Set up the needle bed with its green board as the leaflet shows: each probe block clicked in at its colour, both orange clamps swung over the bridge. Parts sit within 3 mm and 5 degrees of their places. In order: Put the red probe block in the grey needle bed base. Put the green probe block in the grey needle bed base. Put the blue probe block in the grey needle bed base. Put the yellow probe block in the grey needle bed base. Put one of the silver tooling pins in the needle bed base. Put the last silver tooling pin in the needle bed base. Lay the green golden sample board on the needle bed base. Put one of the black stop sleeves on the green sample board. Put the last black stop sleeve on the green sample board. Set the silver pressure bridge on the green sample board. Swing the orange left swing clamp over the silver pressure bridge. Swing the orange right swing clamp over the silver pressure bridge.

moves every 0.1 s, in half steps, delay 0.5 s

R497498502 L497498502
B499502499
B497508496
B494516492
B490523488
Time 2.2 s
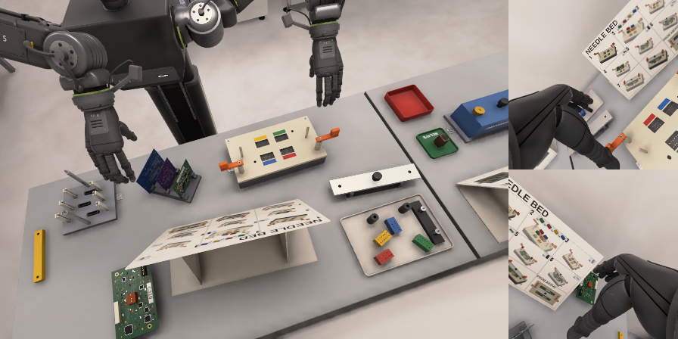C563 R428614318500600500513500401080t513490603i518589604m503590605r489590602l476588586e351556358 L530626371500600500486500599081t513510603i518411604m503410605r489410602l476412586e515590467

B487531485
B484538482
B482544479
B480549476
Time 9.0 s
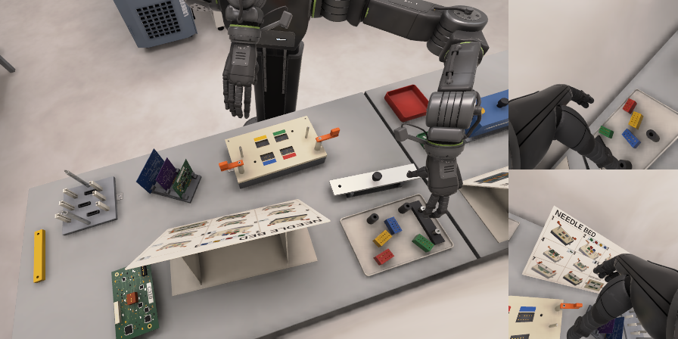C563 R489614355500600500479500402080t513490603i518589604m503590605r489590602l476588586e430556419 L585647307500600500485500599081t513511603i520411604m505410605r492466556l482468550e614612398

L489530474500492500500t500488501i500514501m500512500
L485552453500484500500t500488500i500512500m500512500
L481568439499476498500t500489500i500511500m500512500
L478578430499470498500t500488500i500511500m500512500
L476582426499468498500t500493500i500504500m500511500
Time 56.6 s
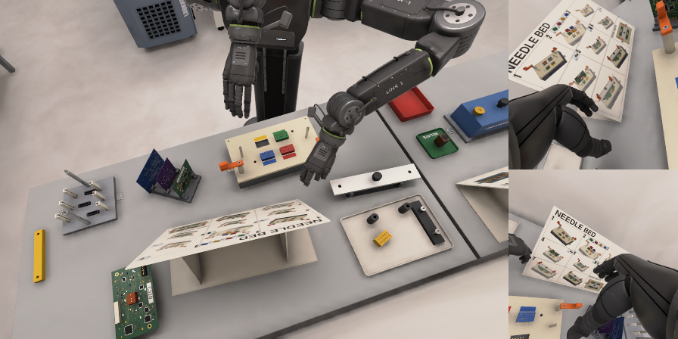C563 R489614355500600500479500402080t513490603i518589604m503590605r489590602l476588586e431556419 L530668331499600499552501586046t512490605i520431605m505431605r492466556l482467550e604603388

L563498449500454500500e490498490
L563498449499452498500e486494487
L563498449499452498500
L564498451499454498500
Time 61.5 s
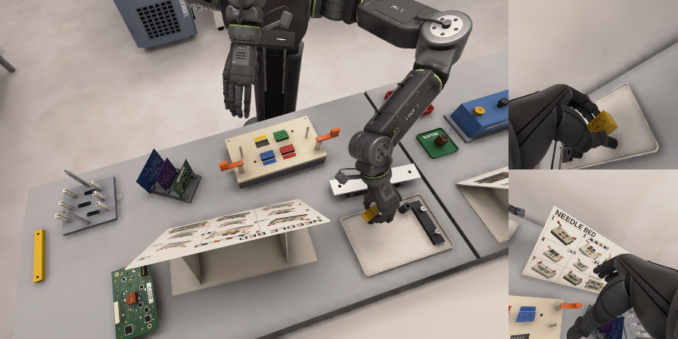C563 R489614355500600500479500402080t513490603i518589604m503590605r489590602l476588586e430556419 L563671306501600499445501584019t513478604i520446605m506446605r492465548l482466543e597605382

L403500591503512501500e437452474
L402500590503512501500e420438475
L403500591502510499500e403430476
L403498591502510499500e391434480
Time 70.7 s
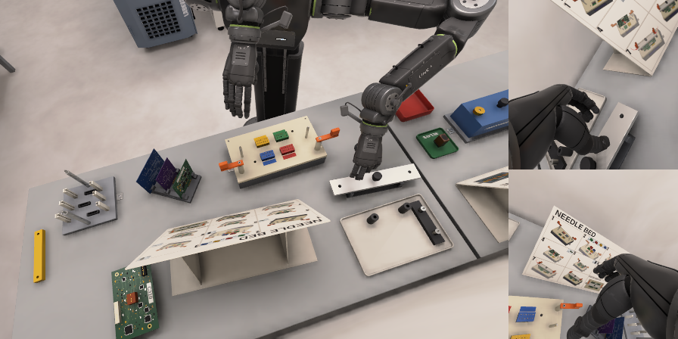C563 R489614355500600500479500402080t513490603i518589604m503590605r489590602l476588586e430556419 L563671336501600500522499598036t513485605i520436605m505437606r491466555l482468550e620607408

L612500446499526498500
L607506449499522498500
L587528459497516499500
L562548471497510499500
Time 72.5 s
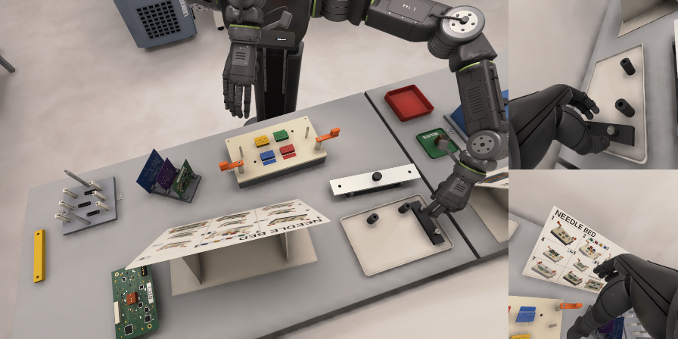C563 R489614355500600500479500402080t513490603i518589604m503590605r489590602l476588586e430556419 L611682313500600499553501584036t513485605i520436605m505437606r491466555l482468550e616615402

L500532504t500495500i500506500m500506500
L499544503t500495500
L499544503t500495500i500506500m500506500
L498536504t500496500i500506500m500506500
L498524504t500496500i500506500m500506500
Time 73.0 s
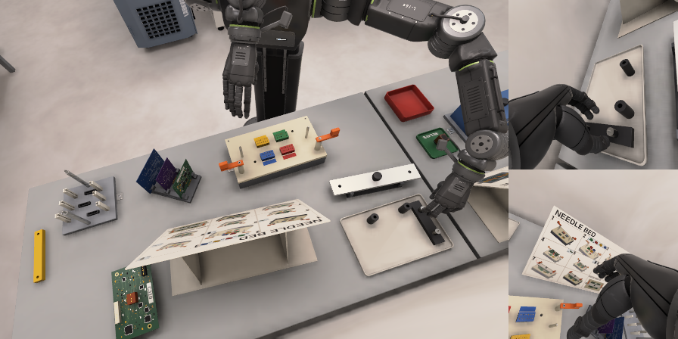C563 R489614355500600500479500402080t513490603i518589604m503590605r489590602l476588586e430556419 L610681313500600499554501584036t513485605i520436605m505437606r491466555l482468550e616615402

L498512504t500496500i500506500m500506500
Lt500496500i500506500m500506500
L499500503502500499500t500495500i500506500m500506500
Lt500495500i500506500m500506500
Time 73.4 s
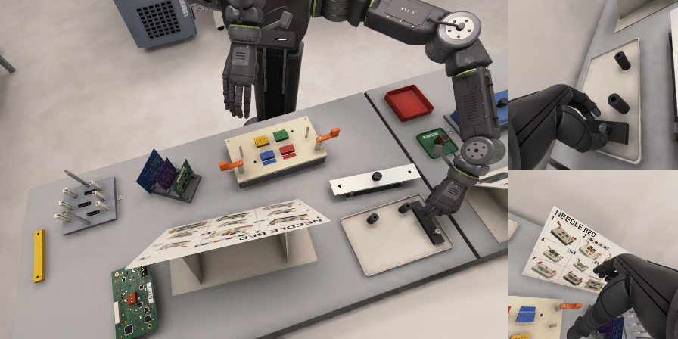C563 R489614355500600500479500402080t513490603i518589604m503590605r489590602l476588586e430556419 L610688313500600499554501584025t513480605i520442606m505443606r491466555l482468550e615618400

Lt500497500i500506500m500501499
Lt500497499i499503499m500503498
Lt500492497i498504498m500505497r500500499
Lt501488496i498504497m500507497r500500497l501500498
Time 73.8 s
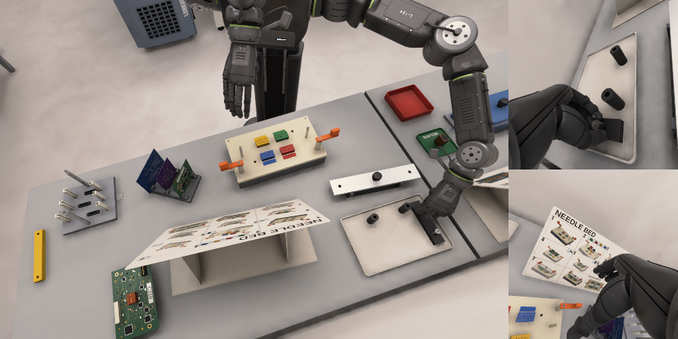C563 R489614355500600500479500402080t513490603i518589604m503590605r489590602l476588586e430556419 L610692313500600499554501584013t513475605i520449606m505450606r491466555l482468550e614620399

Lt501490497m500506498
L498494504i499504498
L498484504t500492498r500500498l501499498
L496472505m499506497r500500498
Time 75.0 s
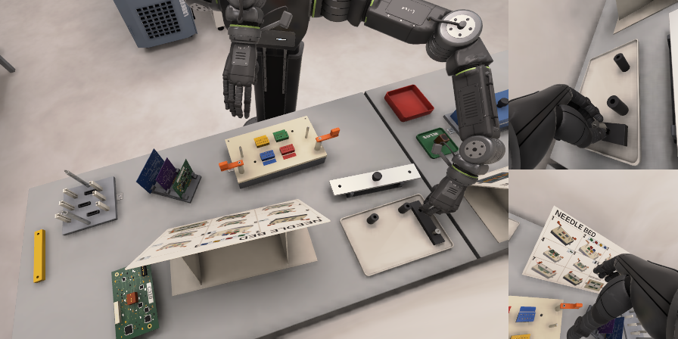C563 R489614355500600500479500402080t513490603i518589604m503590605r489590602l476588586e430556419 L609685313500600500554500584007t513473605i520453605m505453606r491466551l483467546e616616401

L371494545
L371494545501496502500
L371494545
L371494545
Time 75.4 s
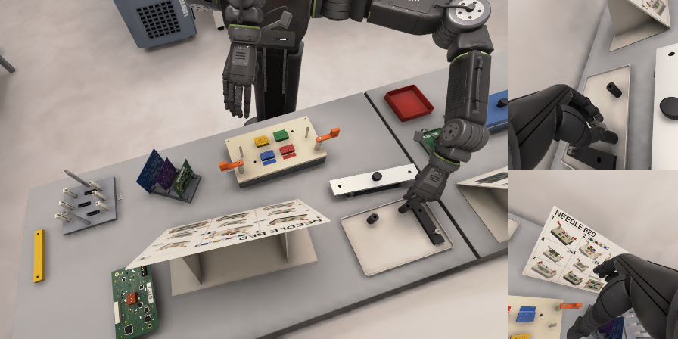C563 R489614355500600500479500402080t513490603i518589604m503590605r489590602l476588586e430556419 L593678319501600500553499585007t513472604i520453605m506453606r492466549l482466544e620612407

L370494543501498502500r500499499l500499499
L370492543499496503500
L373494544e449486437
L373492544
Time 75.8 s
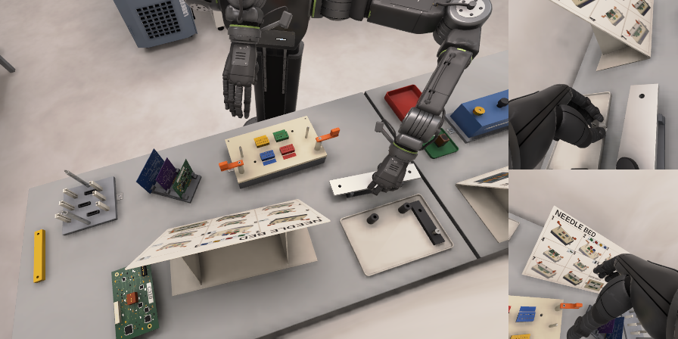C563 R489614355500600500479500402080t513490603i518589604m503590605r489590602l476588586e430556419 L570677326501600500552500585006t513472604i520453605m505453606r492465548l482466543e619611407

L373494544500498500500
L373494544500496500500
L373494544
L373494544e401496430
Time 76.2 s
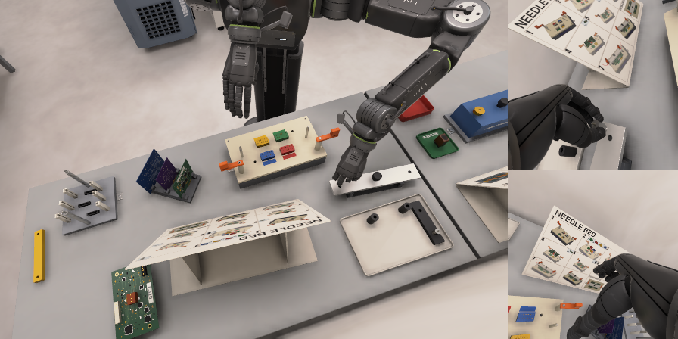C563 R489614355500600500479500402080t513490603i518589604m503590605r489590602l476588586e431556419 L547676334501600500551499586006t513472604i520453605m505453606r492464547l482465543e614610399

L371494545498498501500e392494433
L373494544498498501500e384498440
L382496541e393504451
L400504535501498502500e407508464
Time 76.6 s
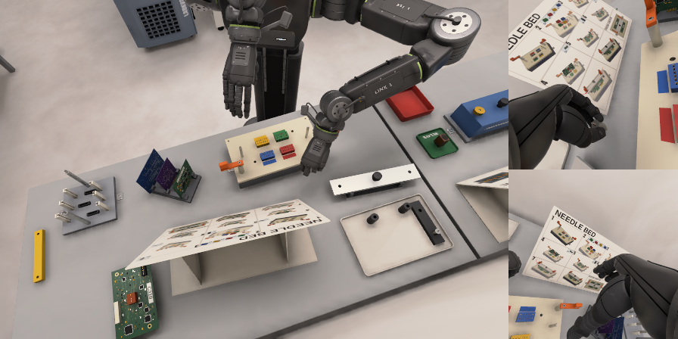C563 R489614355500600500479500402080t513490603i518589604m503590605r489590602l476588586e431556419 L524675341501600500549500587006t513472604i520453605m505453606r492464547l482465542e603608387

L435516524
L467526515
L490520506
Lt499492498i499504499m500505498
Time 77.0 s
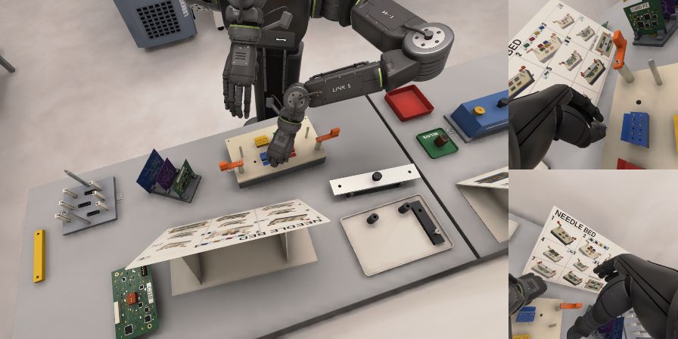C563 R489614355500600500479500402080t513490603i518589604m503590605r489590602l476588586e431556419 L501674348501600500547500588006t513472604i520453605m505453606r492464547l482465542e584607375

L501502502
Ll500500501
hold
hold
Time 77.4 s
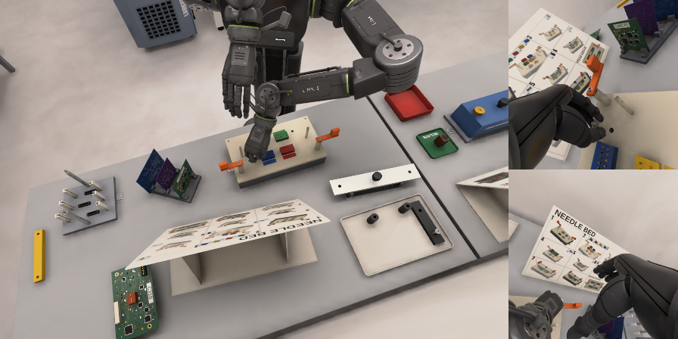C563 R488614355500600500479500402080t513490603i518589604m503590605r489590602l476588586e431556419 L488677353500600500547500588006t513472604i520453605m505453606r492464547l482465542e571609370

hold
L501500502
L503500501
hold
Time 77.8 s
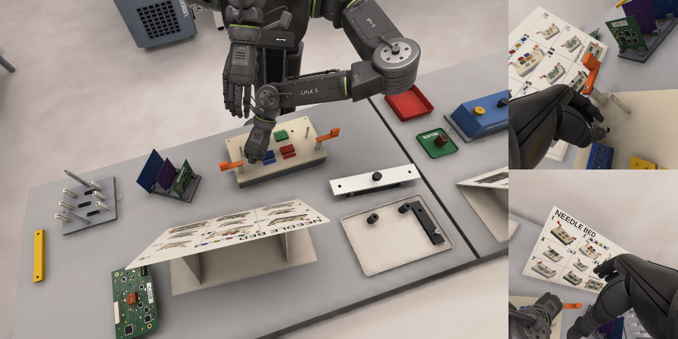C563 R489614355500600500479500402080t513490603i518589604m503590605r489590602l476588586e431556419 L487678353500600500547500588007t513472605i520453606m505453606r492464547l481465542e571610369

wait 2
L499500503497500499500
L497500502
L497502502
L497504502
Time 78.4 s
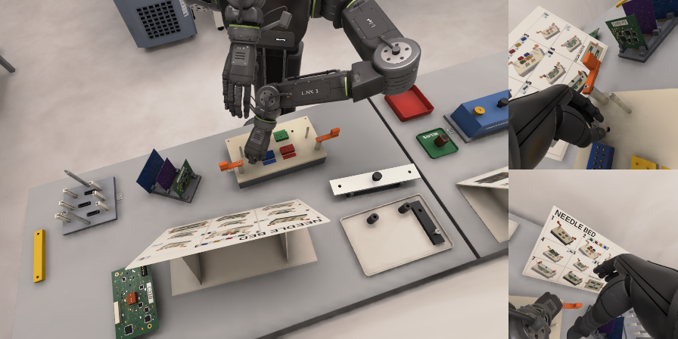C563 R489614355500600500479500402080t513490603i518589604m503590605r489590602l476588586e431556419 L488678353500600500547500588007t513472605i520453606m505453606r492464547l481465543e571610370

L499506503
L499508503
L501508502
L499508503
L499506503
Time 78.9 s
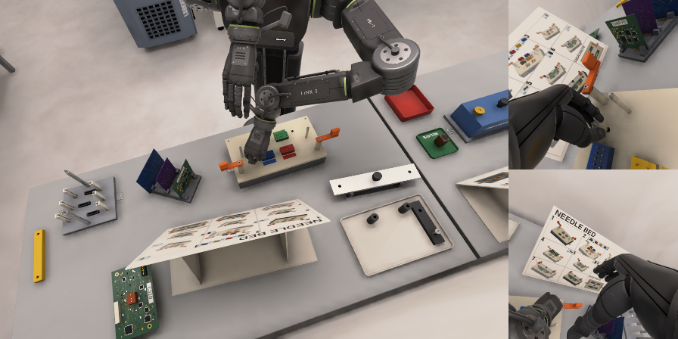C563 R489614355500600500479500402080t513490603i518589604m503590605r489590602l476588586e431556419 L487679353500600499547501588007t513472605i520453606m505453606r492464547l481465543e571611369

hold
hold
hold
L501504502
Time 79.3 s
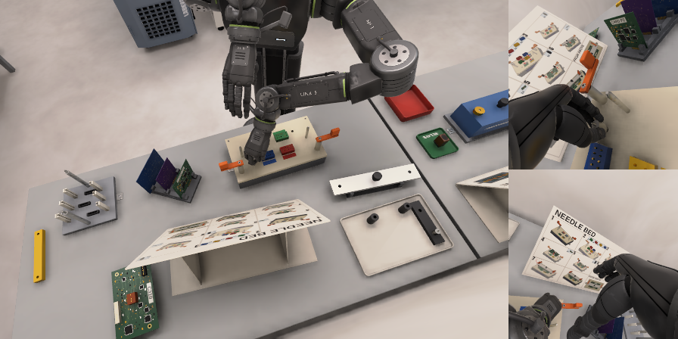C563 R489614355500600500479500402080t513490603i518589604m503590605r489590602l476588586e431556419 L487680353500600499547501588007t513472605i520453606m505453606r492464547l481465543e570612369

L501510502
hold
L499504503
hold
hold
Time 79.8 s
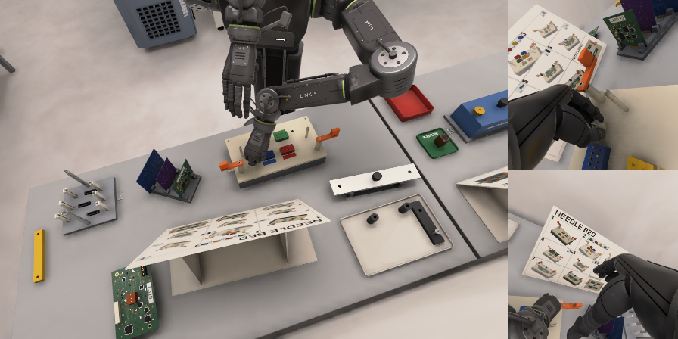C563 R489614355500600500479500402080t513490603i518589604m503590605r489590602l476588586e431556419 L487681353500600499547501588007t513472605i520453606m505453606r492464547l481465543e570612369

hold
Lt500494498i499503499m500504498
Lt500498499i500501499m500501499
Lt500501500i500499500m500499500
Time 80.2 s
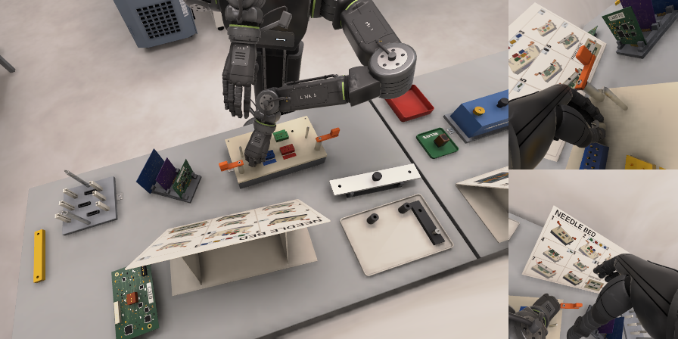C563 R489614355500600500479500402080t513490603i518589604m503590605r489590602l476588586e431556419 L487682353500600499547501588007t513472605i520453606m505453606r492464547l481465543e570613369

Lt500501500i500498500m500499500
Lt500502500i500498500m500498500
Lt500502500i500497500m500497500
Lt500504500i500494500m500493500r500501501l500500501
Lt500502500
Lt501500500m500497499r500502505l500501503
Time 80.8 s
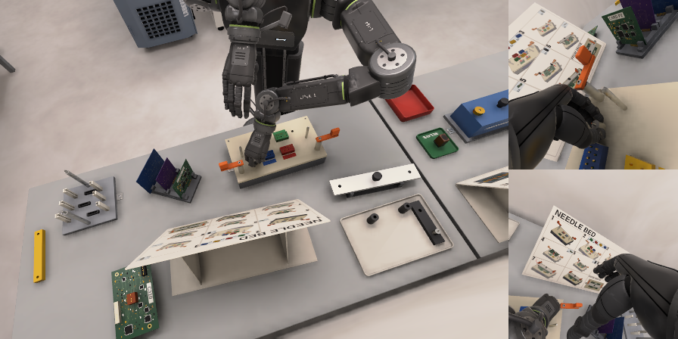C563 R489614355500600500479500402080t513490603i518589604m503590605r489590602l476588586e431556419 L487682353500600499547501588008t513473604i520453605m505452606r492464547l481465543e570613369

Lt500499500r500501504l501502505
Lr500502504
Lt500499500r500500504
hold
Ll500500501
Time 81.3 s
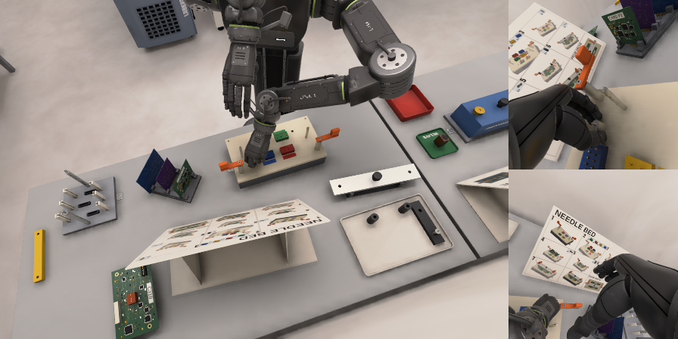C563 R489614355500600500479500402080t513490603i518589604m503590605r489590602l476588586e431556419 L487683353500600499547501588018t512477605i520447605m505446606r492465548l481465544e570613369

Lr500500501
Lr500500501
L501496502t500503500i500498500m500497500
L506476499t500508500i500492500m500492500
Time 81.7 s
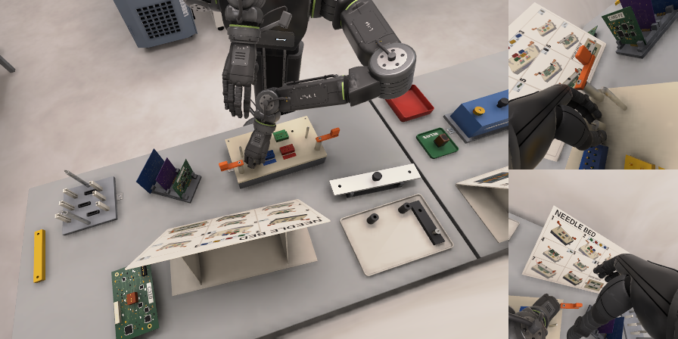C563 R489614355500600500479500402080t513490603i518589604m503590605r489590602l476588586e431556419 L487682353500600499547501588018t513476605i520445606m505446605r492466552l482467548e570613369

L518458494t500509500i500491500m500491500e517468506
L551458480
L586474464500496500500
L612490453500492500500
L620496448500490500500e597496548
L620498448500488500500e586494549
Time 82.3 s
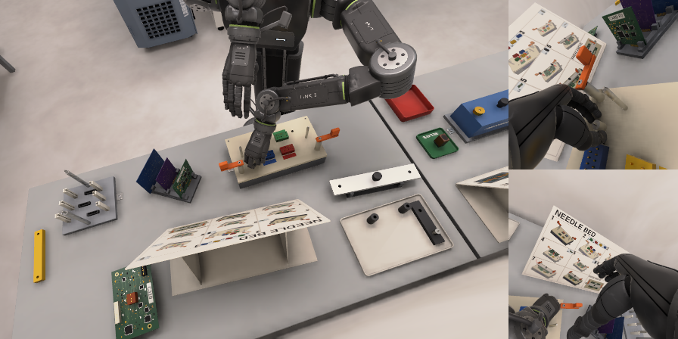C563 R489614355500600500479500402080t513490603i518589604m503590605r489590602l476588586e431556419 L488681353500600499547501588022t513478605i520443606m505443605r492466555l482467549e571613369

L619498449499486498500
L617498450501486497500
L618500452501486497500
L617498450500486500500
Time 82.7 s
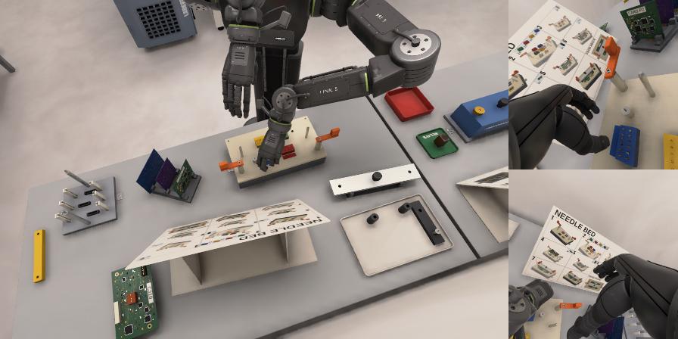C563 R488614355500600500478500402080t513490603i518589604m503590605r489590602l476588586e431555419 L498676348500600499546501589035t513484605i520436606m505437605r492466555l482467549e583609374

L619498449500486500500
L619498449500486500500e542502545
L619498449499486498500e535498540
L617496450499486498500
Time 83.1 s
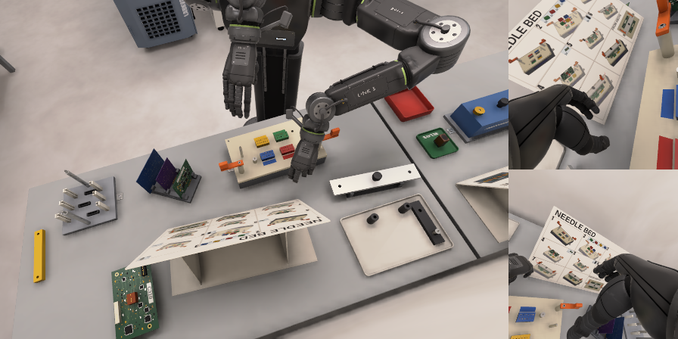C563 R489614355500600500479500402080t513490603i518589604m503590605r489590602l476588586e431555419 L522676337500600499538501593036t513485605i520436606m505436605r492466555l482467549e599608383

L617496450499486498500
L617498450500486500500
L619498449500486500500
L619498449499486498500
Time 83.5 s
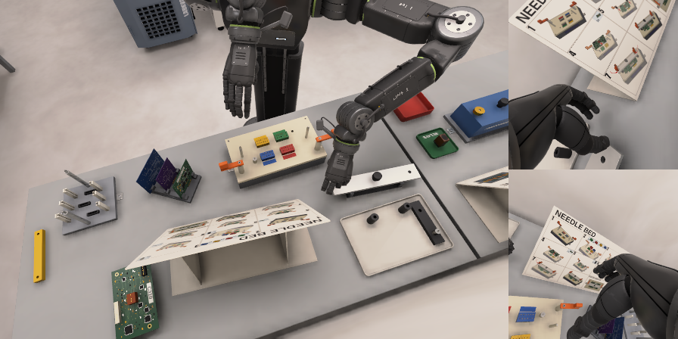C563 R489614355500600500479500402080t513490603i518589604m503590605r489590602l476588586e431555419 L544676328500600500530500595036t513485605i520436606m505436605r492466555l482467549e610609393

L619498449499486498500e498502497
L617496450499486498500e492496491
L617496450499486498500
L617496450499486498500
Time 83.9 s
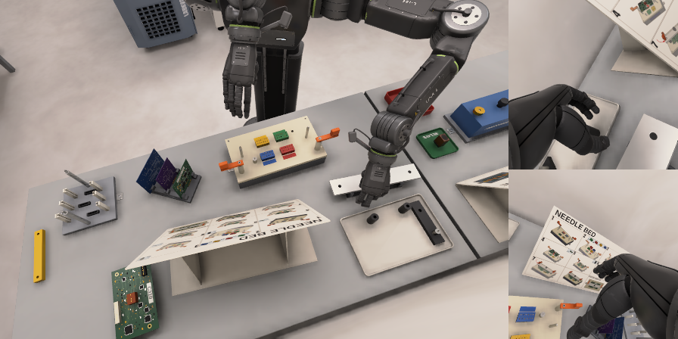C563 R489614355500600500479500402080t513490603i518589604m503590605r489590602l476588586e430556419 L565676318500600500522500598036t513485605i520436606m505436605r492466555l482467549e614610399

L615498451499488498500
L604504456499490498500
L586512461
L553524476
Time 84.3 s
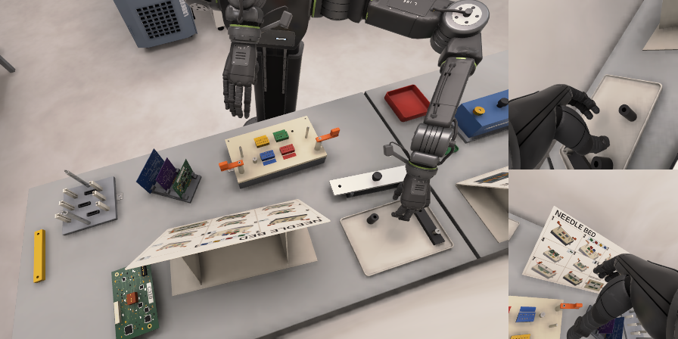C563 R489614355500600500479500402080t513490603i518589604m503590605r489590602l476588586e430555419 L587676309500600501514500599036t513485605i520436606m505436605r492466555l482467549e615611400

L523530489
L504524500
hold
hold
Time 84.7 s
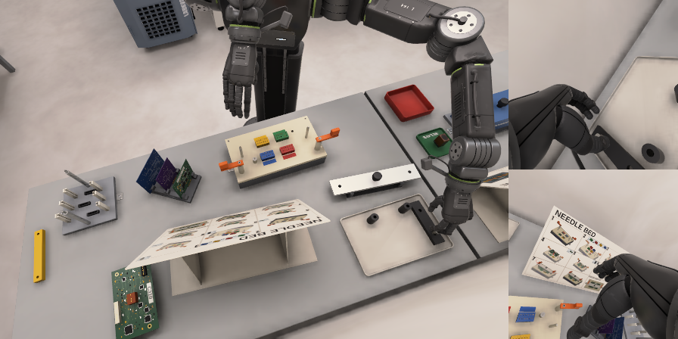C563 R489614355500600500479500402080t513490603i518589604m503590605r489590602l476588586e430556419 L608676300500600501506499600036t513485605i520436606m505436605r492466555l482467549e611613395

hold
hold
hold
hold
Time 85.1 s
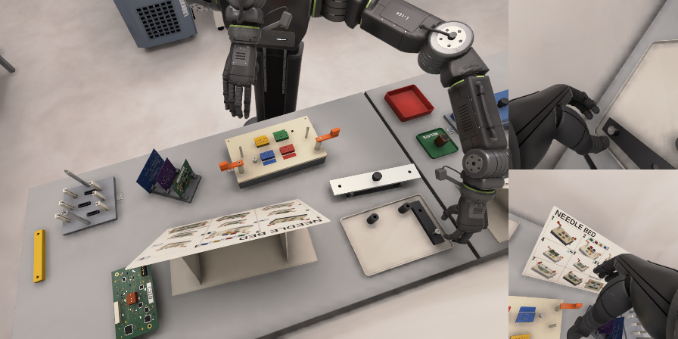C563 R489614355500600500479500402080t513490603i518589604m503590605r489590602l476588586e430556419 L616681296500600500505500600036t513485605i520436606m505436605r492466555l482467549e607617391

L495496503
hold
L495496503
hold
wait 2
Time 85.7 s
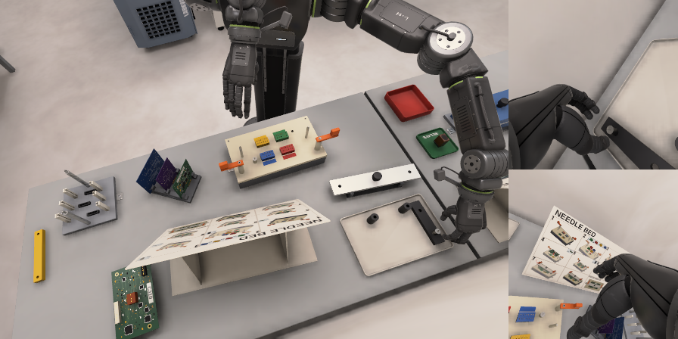C563 R489614355500600500479500402080t513490603i518589604m503590605r489590602l476588586e430556419 L616682296500600500505500600036t513485605i520436606m505436605r492466555l482467549e607617391

L498514504498500501500t500494500i500506500m500505500
L498532504
L499544503t500494500i500506500
L499544503t500495500i500506500m500505500
L498534501t500496500i500506500m500505500
L498524504t500496500i500506500
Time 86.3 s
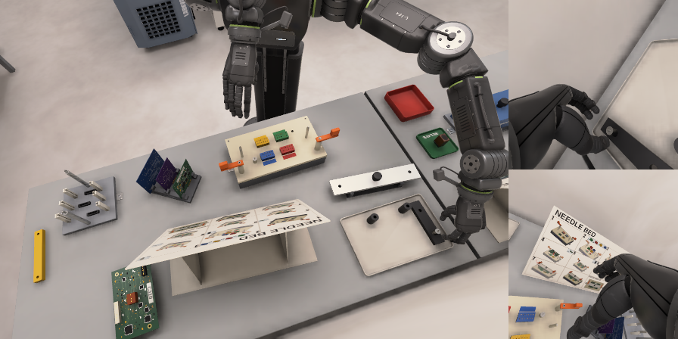C563 R489614355500600500479500402080t513490603i518589604m503590605r489590602l476588586e430556419 L615681296500600500505500600036t513485605i520436606m505436605r492466555l482467549e607617391

L498512504t500496500i499506500m500505500
Lt500495500i500506500m500505500
Lt500495500i500506500m500505500
Lt500495500i500507500m500505500
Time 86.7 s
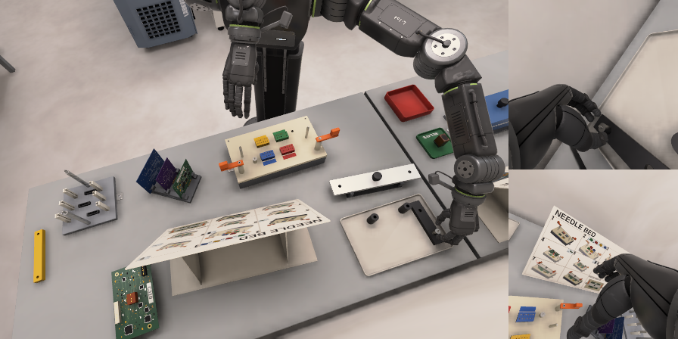C563 R489614355500600500479500402080t513490603i518589604m503590605r489590602l476588586e430556419 L615688296500600500505500600023t513478605i520443606m505442605r492466555l482467549e606621389

Lt500500499i499502499m500505500
Lt500495498i499503498m500501499
Lt501490497i499504498m500503498r500500498l501500499
Lt501485495i499506497m500503497l501500498
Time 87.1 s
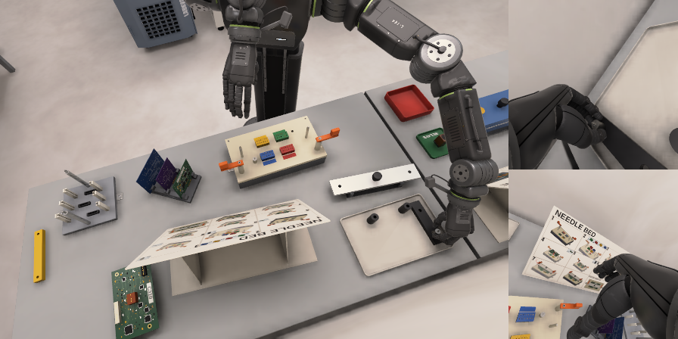C563 R489614355500600500479500402080t513490603i518589604m503590605r489590602l476588586e430556419 L615692296500600500505500600012t513473605i520450606m505448605r492466555l482467549e605623389

Lt501487496m500505498r500500497
Lm500506497l500500498
Li498506498m500507497r500500498l500500498
L498490504r500500498
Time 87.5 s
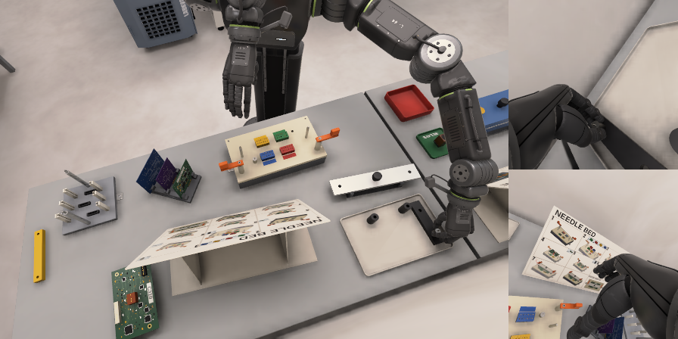C563 R489614355500600500479500402080t513490603i518589604m503590605r489590602l476588586e430556419 L615692296500600500505500600008t513473605i520454606m505451606r492466555l482467549e605623389

L498480504
L490462506r500500498l500499498
L478444510500504500500e517458513
L459436517500514500500e523456519
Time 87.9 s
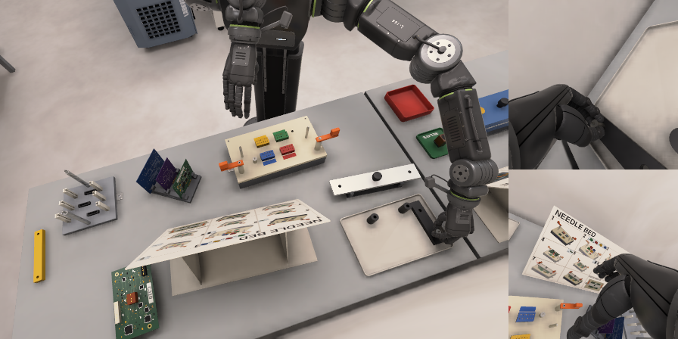C563 R489614355500600500479500402080t513490603i518589604m503590605r489590602l476588586e430556419 L615692296500600500505500600005t512470604i521454605m505450605r492466553l482467547e605623389

L438438525500528500500t502489496r500499498l500499498
L423446531500538500500
L417450532500544500500
L427456529501538502500
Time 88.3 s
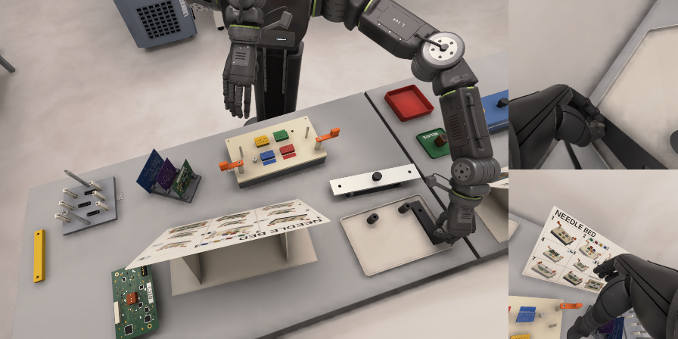C563 R489614355500600500479500402080t513490603i518589604m503590605r489590602l476588586e430556419 L615689296500600500505500600006t512470604i520454605m505450605r492466551l482466546e606622389

L441464523501528502500r499499499
L458474515501518502500
hold
hold
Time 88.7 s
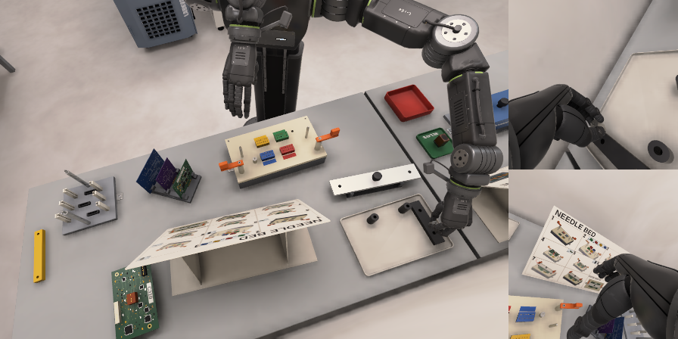C563 R489614355500600500479500402080t513490603i518589604m503590605r489590602l476588586e430556419 L606679299500600499519501598005t513470604i520454605m505450605r492465548l482465543e611615394

hold
hold
hold
hold
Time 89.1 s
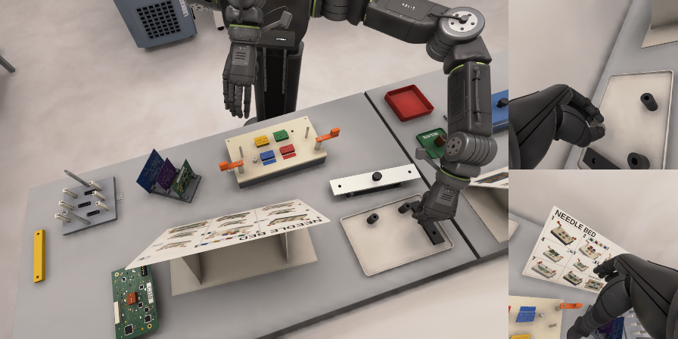C563 R489614355500600500479500402080t513490603i518589604m503590605r489590602l476588586e430556419 L595673303500600499537501593005t513470604i520454605m505450605r491465547l482465543e613613397

B500496504
B500489512
B500481522
B501473530
B501465538
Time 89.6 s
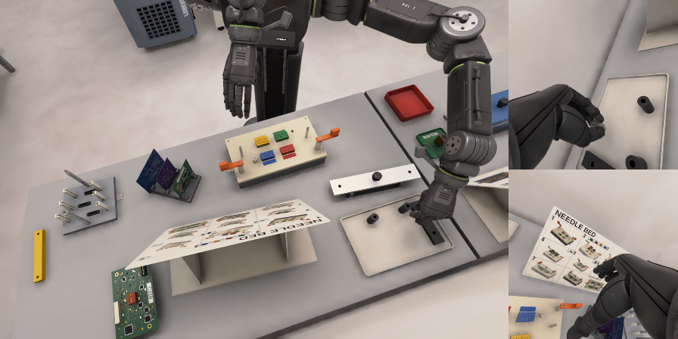C563 R489614355500600500479500402080t513490603i518589604m503590605r489590602l476588586e430556419 L594672303500600500538501592005t513470604i520454605m505450605r491465547l482465543e613613397

B501458545
B502452552
B503447559
B503442565
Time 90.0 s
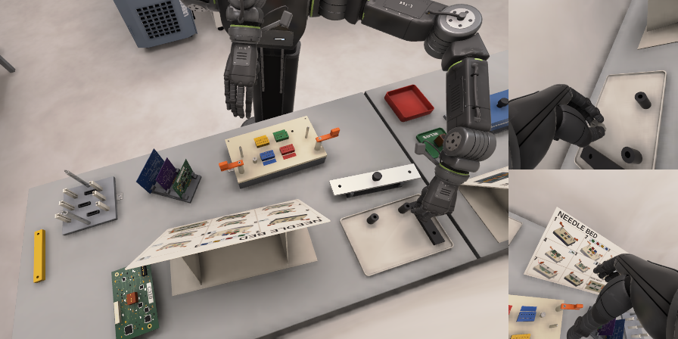C563 R489615355500600500482500402080t513490603i518589604m503590605r489590602l476588586e428556418 L596673307499600500535500594005t513470604i520454605m505450605r491465547l482465543e611613402

B503437569
B504434572
B505431575
B505430578
